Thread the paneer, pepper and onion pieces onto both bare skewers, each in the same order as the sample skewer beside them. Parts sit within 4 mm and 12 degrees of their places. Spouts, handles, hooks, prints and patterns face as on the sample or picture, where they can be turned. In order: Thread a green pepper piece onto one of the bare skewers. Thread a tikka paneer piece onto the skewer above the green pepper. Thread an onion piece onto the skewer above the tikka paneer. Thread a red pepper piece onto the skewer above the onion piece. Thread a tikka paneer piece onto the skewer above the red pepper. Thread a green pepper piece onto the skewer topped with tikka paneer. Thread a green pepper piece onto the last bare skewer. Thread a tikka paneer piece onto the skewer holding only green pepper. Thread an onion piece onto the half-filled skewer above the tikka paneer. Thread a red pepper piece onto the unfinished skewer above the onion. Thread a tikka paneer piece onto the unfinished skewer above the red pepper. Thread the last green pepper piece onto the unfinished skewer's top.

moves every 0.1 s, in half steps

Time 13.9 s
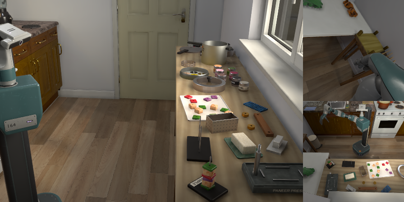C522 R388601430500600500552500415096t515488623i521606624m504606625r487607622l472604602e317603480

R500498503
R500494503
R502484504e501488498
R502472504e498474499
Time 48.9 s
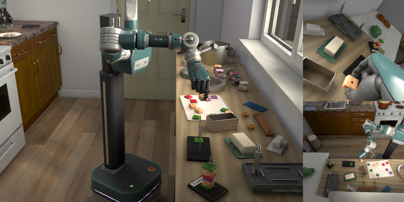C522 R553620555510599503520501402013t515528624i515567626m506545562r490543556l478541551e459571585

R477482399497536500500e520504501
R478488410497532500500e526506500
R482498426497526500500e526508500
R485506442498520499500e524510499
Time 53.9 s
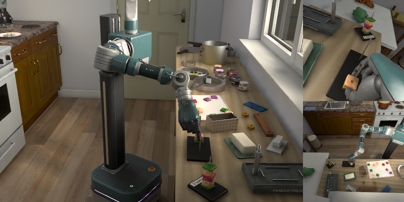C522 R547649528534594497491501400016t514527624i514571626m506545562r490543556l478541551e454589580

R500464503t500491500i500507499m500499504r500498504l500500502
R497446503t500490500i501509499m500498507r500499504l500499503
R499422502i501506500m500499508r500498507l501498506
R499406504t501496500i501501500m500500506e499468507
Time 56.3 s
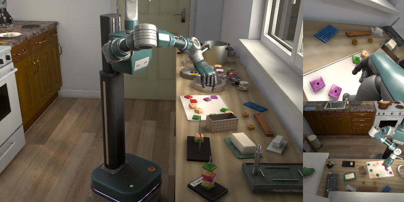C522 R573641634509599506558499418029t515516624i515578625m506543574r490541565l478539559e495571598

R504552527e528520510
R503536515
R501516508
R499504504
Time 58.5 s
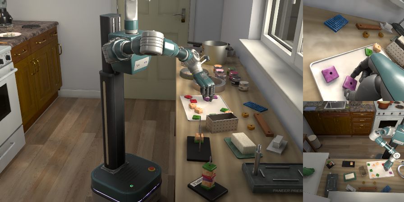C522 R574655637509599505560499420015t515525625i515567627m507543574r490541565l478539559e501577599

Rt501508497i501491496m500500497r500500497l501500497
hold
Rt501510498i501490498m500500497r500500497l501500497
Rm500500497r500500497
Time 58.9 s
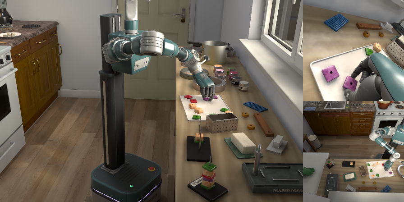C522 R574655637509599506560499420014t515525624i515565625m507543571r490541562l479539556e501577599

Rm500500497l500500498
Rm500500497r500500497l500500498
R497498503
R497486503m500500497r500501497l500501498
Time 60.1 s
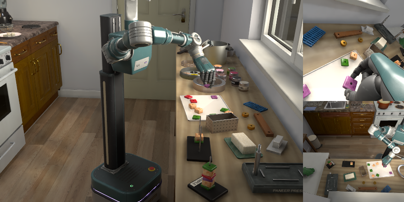C522 R570632622509599505548500412014t515526624i515565625m507545563r490543556l478542551e487567595

R473480388500522500500e439502471
R473480390497522500500e443506475
R471480389497520500500e446512477
R471480386500520500500e451514481
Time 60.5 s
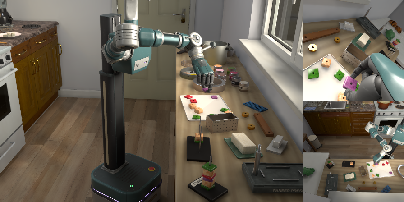C522 R564628597510599503533500406015t515526624i515565625m507545562r490543556l478542550e474569589

R471480386500522500500e456512485
R471480389497522500500e466512488
R471480389497522500500e472510490
R473480388498522499500e478510492
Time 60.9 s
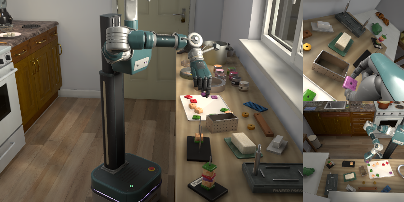C522 R557624571510599502517500401015t515526624i515565625m507545562r490543556l478542550e465571586

R471480386500522500500e485510493
R471480389499522502500e494510495
R472484395497520500500e503508497
R476490403497518500500
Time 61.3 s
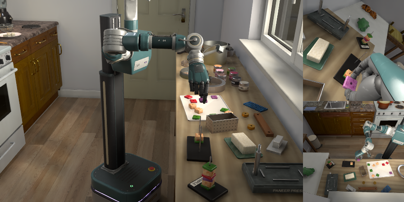C522 R551620546510600500501500400015t515526624i515565625m507545562r490543556l478542550e463573585

R480496417498516499500
R483502435498514499500
R487506453
R491506470497504500500
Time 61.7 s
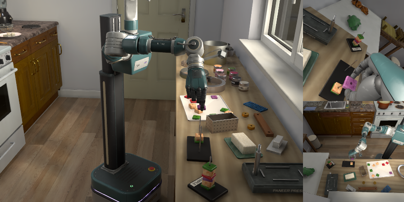C522 R547621530510599499492500400015t515526624i515565625m507545562r490543556l478542550e466575585

R494506482
hold
R499498502
hold
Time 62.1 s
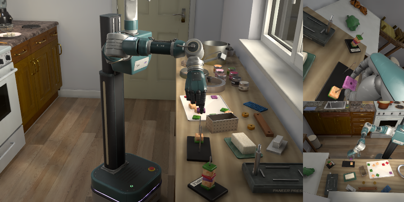C522 R547621527510599498491499400015t515526624i515565625m507545562r490543556l478542550e466576584

hold
R500504503
R500510503
R499512504
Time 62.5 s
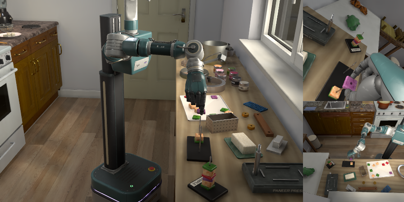C522 R547623527510599498491499400015t515526624i515565625m507545562r490543556l478542550e466577584

R499510504
R499510504
R499510504
R500508503
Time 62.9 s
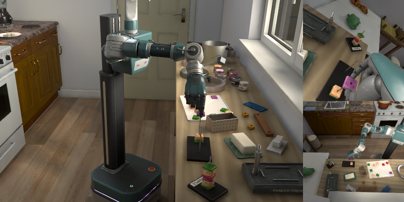C522 R547626528510599498490499400015t515526624i515565625m507545562r490543556l478542550e466578584

R500506503
R500506503
R499504504e502498501
hold
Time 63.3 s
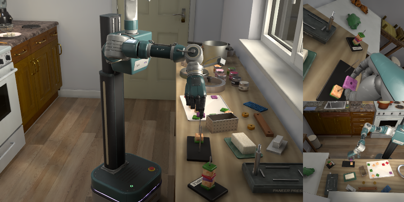C522 R547626528510599498491499400014t515526624i515565625m507545562r490543556l478542550e466578584

hold
R500506503t502509498
R499508504
hold
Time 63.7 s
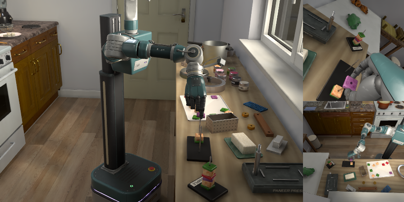C522 R547627528510599498491499400014t516526624i515566625m507545562r490543556l478542550e466578584

R497506503
hold
hold
Rt500504499i501495499
R500504503t499500500i500499500
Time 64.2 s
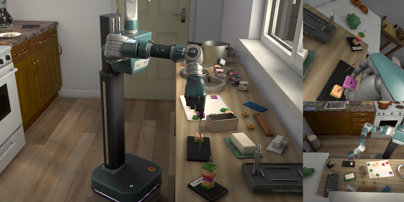C522 R547627528510599498491499400015t516526624i515566625m507545562r490543556l478542550e466578584

R500502503t500499500i500501500
R499498504t500499500i500502500
R499490504t500498500i500502500
R497480503
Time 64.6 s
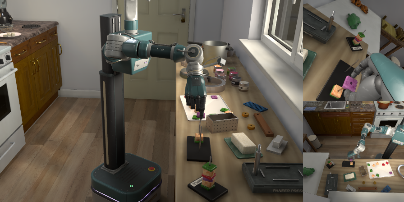C522 R547626528510599498490499400018t515523624i515569626m507545562r490543556l478542550e466578584

R499478504i500501500
R499480504i500502500m500499503r500499502l500499502
Rt500501500m500498507r500499504l500499503
Rm500498508r501497505l501498506
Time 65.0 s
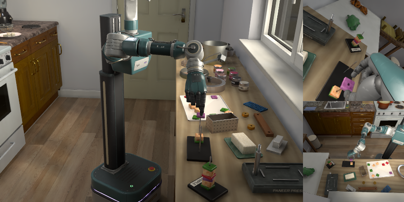C522 R547623528510599498491499400019t515523624i515570626m507543567r490541559l478541553e466577584

Rt500500501m499499507r500499506l501499503
Rm499500505r500500504
Rt500502500i500496500r500500505l501499504
Rt500506500i500494500m500501502r500500503
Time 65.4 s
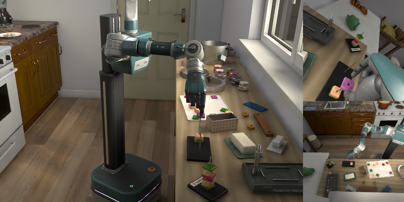C522 R547623528510599498491499400017t515524625i515569626m506543573r490540565l479539558e466577584

R499498504501498498500t500506500i500493500
Rt499505500i500493500
R497498503500500500500t500505500i501494500
Rt500502499i500496499
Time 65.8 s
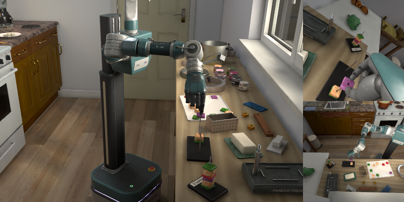C522 R547623528510599499491500400006t515531625i516561626m506544574r490540566l479539559e465577584

Rt501507498i501492498m500500499r500500499l500501499
Rt500502500i499500500m500500501r500499500l500501500
Ri500502501m500500501r500499500
Rr500500501l500500501
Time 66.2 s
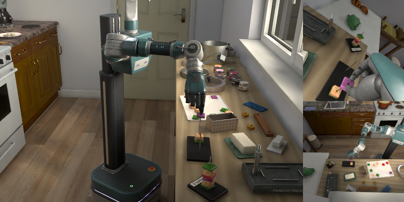C522 R547623528510599499491500400003t515534624i516559626m506544575r490540566l479540559e465577584

R500502503i500501500
R500506503m500500499
R499512504
R499516504
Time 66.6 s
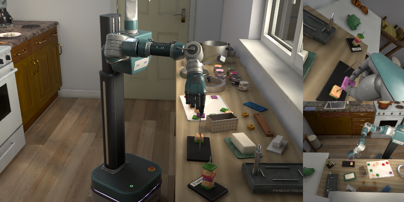C522 R547624528511599499491500400003t515534624i516560625m506544574r490540567l479539560e465577584

R499526504r500500499
R500538503
R500548503
R497554503e501516496
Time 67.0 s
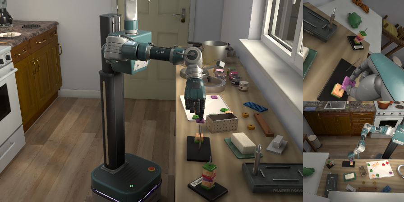C522 R547631528511599499491500400003t515534624i516560625m506544574r490540566l479539560e465580583

R497556503e501516496
R499554504e501518496
R499552504
R497546503t501499500
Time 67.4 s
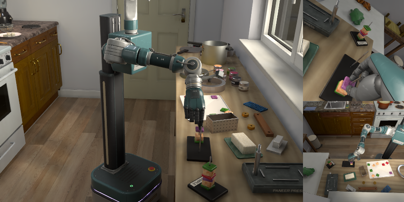C522 R547640528511599499491500400003t514534624i516560625m506544574r490540566l479539560e466582582

R497536503
R499526504
R499520504i499501500
R499518504
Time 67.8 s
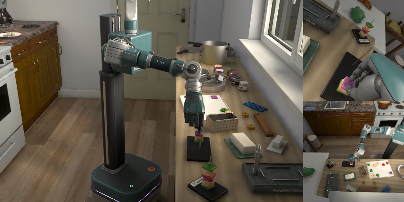C522 R547643528511599499491499400003t515534624i516560625m506544574r490540566l479539560e466584582

hold
hold
R499502504t501495501i499504500
R499492504t502488501i499511500
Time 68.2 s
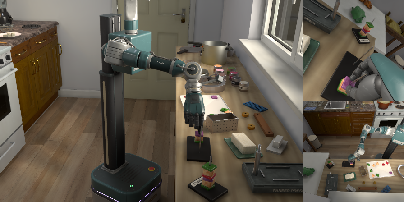C522 R547644528510599499491500400006t515531625i515562625m506544574r490540566l479539560e466584582

R499472504t501483500i499518499
R497446503t500486500i500517500
R499422504i500508500e501470508
R498408512t499497500e501462511
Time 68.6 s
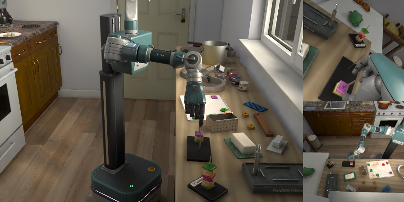C522 R547631528511599499491500400031t516516625i515579625m506544574r490540566l479539560e465580583

R503416544500498500500i500498500
R507438580500496500500
R508472604500494500500
R506502616e487488503
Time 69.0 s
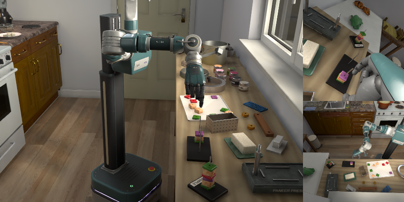C522 R548621546511599499494500400030t515515625i515578625m506544574r490540566l479539560e462574585

R508516620502496501500e496488505
R508518623502494501500e506488505
R508518623502494501500e513490506
R508516623500494500500e522488508
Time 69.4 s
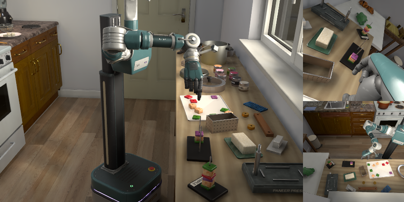C522 R550624572510599499498500400030t515515625i515578625m506544574r490540566l479539560e463571586

R510516624500494500500e532488511
R508518623503494500500e538488513
R510518621503494500500e546486517
R510516621502494501500e553484520
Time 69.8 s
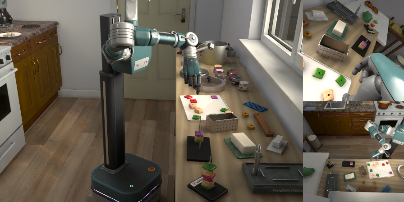C522 R552628598511599500502500400030t515515625i515578625m506544574r490540566l479539560e471567589

R507518622502494501500e561486526
R508524620e566490530
R507538609500496500500e570498531
R506556595502494501500e570512528
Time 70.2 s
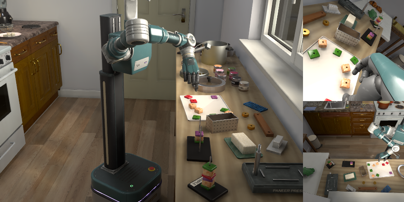C522 R554635622511599500506499400030t515515625i515578625m506544574r490540566l479539560e485565596

R504566571502494501500e560522521
R503564547
R501550527
R500536516
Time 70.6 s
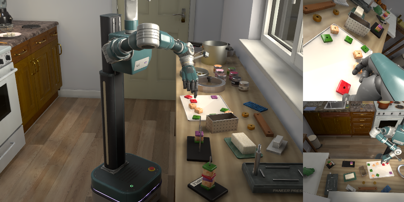C522 R555648631510599501508500400030t515515625i515578625m506544574r490540566l479539560e497570600

R498518509
hold
hold
hold
R500508503501498498500
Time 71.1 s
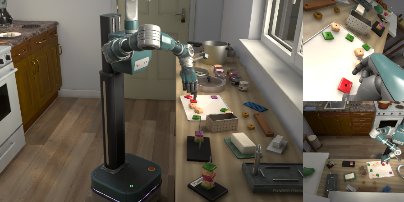C522 R555649632510599501508500400030t515515625i515578625m506544574r490540566l479539560e498571600

R500516503501496498500
R502524501
R502526501500498500500
R502522504
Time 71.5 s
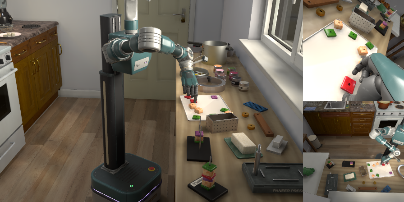C522 R555654632511599502510501400030t515515625i515578625m506544574r490540566l479539560e499574599

R500514503
R500506503
Rt500501500
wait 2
Rt500506500i500495501
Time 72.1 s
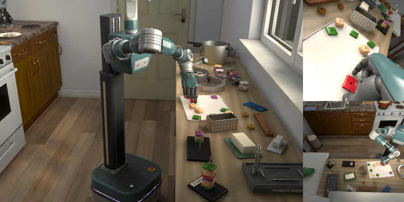C522 R555655632511599502510501401030t515515625i515577625m506544574r490540566l479539560e499575599

Rt500511500i500489501
Rt500512500i500488500
Rt500512500i501485500
Rt500511500i502484499
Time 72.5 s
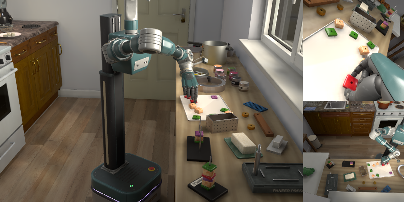C522 R555655631511599501510500400016t515527625i514572627m506543574r490540566l479539560e499575599

Rt500501499i501492498
Rt501505497i502489496m500500498r500500498l500500498
Rt501509496i502486495m500500497r500500497l501500497
Ri501488497m500500497r500500497
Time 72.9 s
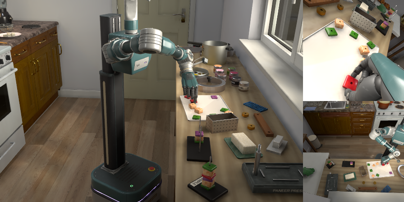C522 R555655632511599501510500401015t515526624i515568625m506544572r490540564l479539558e499575599

Rt501511498i501489498m500500497r500500497l501501497
Rm500500497r500500497
hold
Rm500500497r500500497l500500498
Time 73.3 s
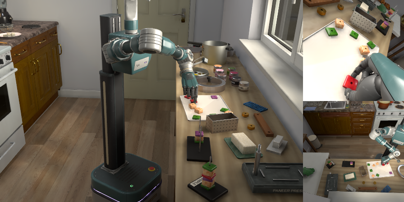C522 R555655632511599501510500401014t515527624i515568626m506544569r490540561l479540555e500575599

R497498503
R497486503m500500497r500501497l500500498
R499466502e487476503
R500446503m500500497l500501498
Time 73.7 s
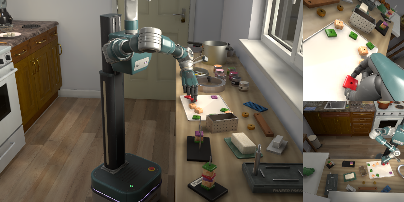C522 R555652632511599502510501401014t515527624i515568626m506544565r490541558l479540553e498572599

R498430496
R498416480499504502500m500501498r499501499
R495424452500506500500
R493448417500506500500
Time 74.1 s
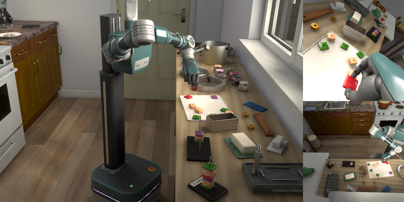C522 R555636626511599501508501400015t515527624i515568626m506545563r490541557l478541551e489566597

R491468390500506500500t502510498r500502499e425502462
R492476380498506499500e427506466
R491476382497506500500e433512471
R489476383497506500500e441518475
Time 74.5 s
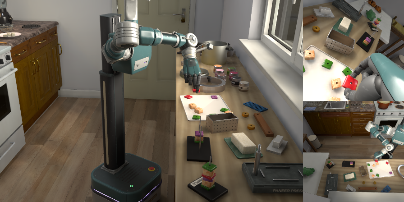C522 R553630601511599501504501400015t516526624i515568626m506545563r490543556l478541551e474567590

R489476383498506499500e447516480
R491476382498506499500e456516485
R491476382499506502500e466516488
R489476383499506502500e475514490
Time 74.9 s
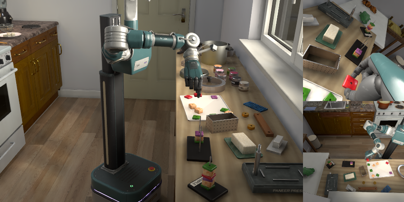C522 R551625574510599501499501400015t516526624i515568626m506545563r490543556l478541551e464570586

R489478383498506499500e484512492
R491478384498506499500e492512494
R491480387498506499500t500511497e504512495
R492484396498506499500e511514496
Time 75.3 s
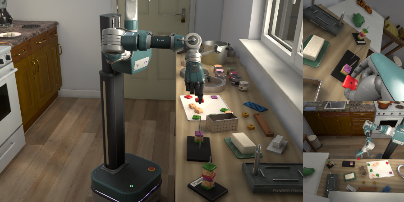C522 R548620548510599501495501400015t516526624i515568626m506545563r490543556l478541551e462573585

R494494412497506500500e514514499
R494502431497504500500t500509498e520512498
R498506449
R498508468498502499500
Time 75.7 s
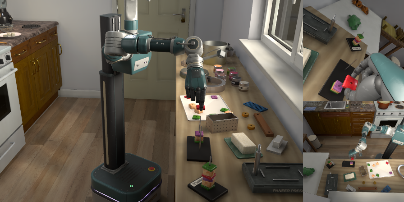C522 R547620531510600500492501400015t515527624i515568626m506545563r490543556l478541551e465575585

R498506483t500510497
hold
R499498502
hold
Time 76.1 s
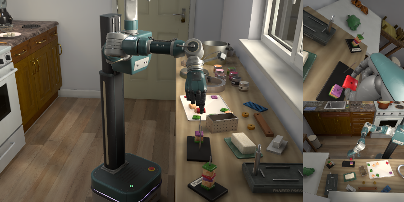C522 R547621528510599500491501400015t515527624i515568626m506545563r490543556l478541551e466576584

hold
R500504503
R500510503
R500514503
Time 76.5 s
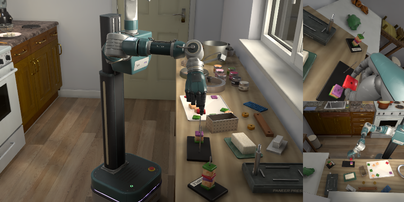C522 R547623528510599500491501400015t515527624i515568626m506545563r490543556l478541551e466576584

R499512504
R499510504
R499508504
R500508503
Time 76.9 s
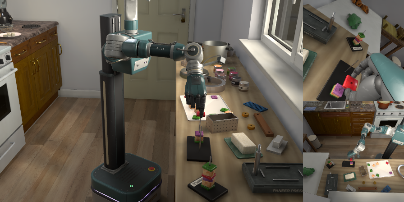C522 R547626528510599499491500400015t515527624i515568626m506545563r490543556l478541551e466578584

R500508503
R499506504
R499504504
hold
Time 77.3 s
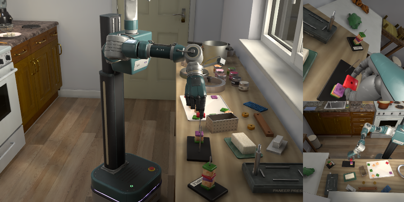C522 R547627528511599499491500400014t515527624i515568626m506545563r490543556l478541551e466578584

hold
Rt501507499i501492498
Rt500502500i500497500
R499498504t500499500i500501500
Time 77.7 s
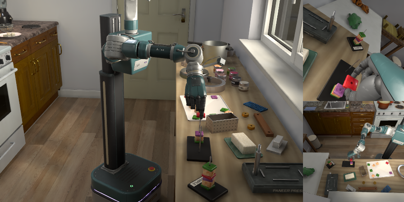C522 R547627528511599499491500400016t515526624i514569626m506545563r490543556l478541551e466578584

R499496504t500499500i500501500
R499490504t500498500i500502500
R499484504t500498500i500502500
R500482503t500498500
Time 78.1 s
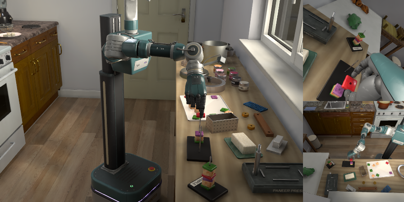C522 R547625528510599500491500400019t515524624i514571626m506545563r490543556l478541551e466578584

R500484503t500499500i500502500m500499503r500499502l500499502
Ri500501499m500499506r500497503l500499504
Rt500499500m500500506r500499505l500499503
Rm500500506r500499503l501499505
